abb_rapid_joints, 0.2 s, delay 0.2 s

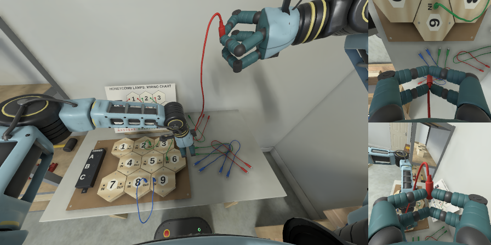R joints 79 66 -40 117 126 -57 55, 424 -105 583, 30 91 -30, 93 -20 31, 5, tips 19 -11 108, 19 10 108, -19 5 107, -19 -5 107. L joints 94 18 -104 103 -91 63 85, 408 -55 193, 6 -25 -97, 100 0 6, 0, tips 19 4 109, 19 -6 110, -19 -8 108, -19 9 108. Torso joints 772. Base. Head -5 48. Camera 127 -8 671, 67 -6 -74, -9 -100 0
T_ROB_R: MoveAbsJ [78.7,66.3,-39.5,117.0,126.2,-57.4,54.7], vmax, fine, tool0;
T_ROB_R: g_MoveTo 4.8;
T_ROB_R: Set_thumb [18.6,-10.5,107.9];
T_ROB_R: Set_index [18.6,10.5,107.7];
T_ROB_R: Set_middle [-18.6,5.2,107.1];
T_ROB_R: Set_ring [-18.6,-5.2,107.1];
T_ROB_L: MoveAbsJ [94.0,17.7,-103.5,102.9,-91.4,62.6,85.1], vmax, fine, tool0;
T_ROB_L: g_MoveTo 0.0;
T_ROB_L: Set_thumb [18.6,4.4,109.4];
T_ROB_L: Set_index [18.6,-6.3,110.0];
T_ROB_L: Set_middle [-18.6,-8.4,108.3];
T_ROB_L: Set_ring [-18.6,8.8,108.2];
Set_torso [772.5];
Set_base [0.0,0.0,0.0];
Set_head [-5.0,48.0];

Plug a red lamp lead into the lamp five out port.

T_ROB_R: MoveAbsJ [78.7,65.9,-39.7,116.5,126.0,-57.5,54.5], vmax, fine, tool0;
T_ROB_R: g_MoveTo 0.0;
T_ROB_R: Set_thumb [18.6,-3.4,103.4];
T_ROB_R: Set_index [18.6,-1.4,97.8];
T_ROB_R: Set_middle [-18.6,-4.2,99.4];
T_ROB_R: Set_ring [-18.6,4.1,99.4];
T_ROB_L: MoveAbsJ [93.8,17.6,-103.5,102.4,-91.3,62.6,84.7], vmax, fine, tool0;
T_ROB_L: Set_thumb [18.6,-0.9,105.7];
T_ROB_L: Set_index [18.6,2.3,103.3];
T_ROB_L: Set_middle [-18.6,-2.2,104.3];
T_ROB_L: Set_ring [-18.6,2.8,104.2];
Set_base [-9.4,-0.3,0.0];
